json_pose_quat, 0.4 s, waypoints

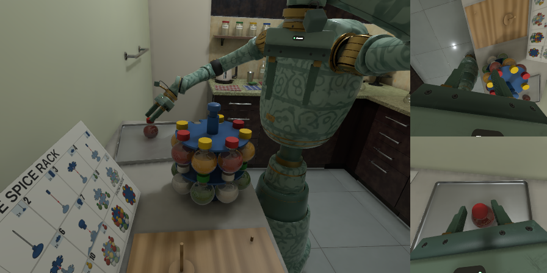R 604 -294 109, 74 11 -66, 15 -99 1, 56. L 422 403 391, 1 -1 -100, 75 -67 1, 60. Base. Camera 739 778 510, -33 -84 -42, -94 34 4
{"right": {"position": [0.604, -0.294, 0.109], "rotation": [0.028, -0.909, -0.070, -0.410], "gripper": 0.056}, "left": {"position": [0.422, 0.403, 0.391], "rotation": [0.003, 0.912, 0.409, 0.002], "gripper": 0.060}, "base": [0.000, 0.000, 0.000]}

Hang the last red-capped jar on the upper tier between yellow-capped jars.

{"right": {"position": [0.604, -0.293, 0.099]}}
